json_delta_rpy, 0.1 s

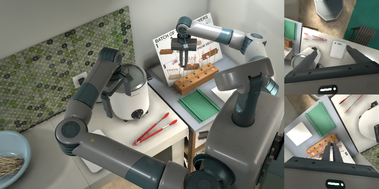R 542 -563 217, 0 0 -100, 92 40 0, 11. L 577 -37 411, 0 0 -100, 0 100 0, 128. Base. Camera -92 690 1518, 41 -54 -74, -85 -53 -8

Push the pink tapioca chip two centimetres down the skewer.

{"right": {"position": {"x": -0.2, "y": -0.3, "z": -2.6}}, "left": {"position": {"x": -0.5, "y": 0.4, "z": 0.3}}}
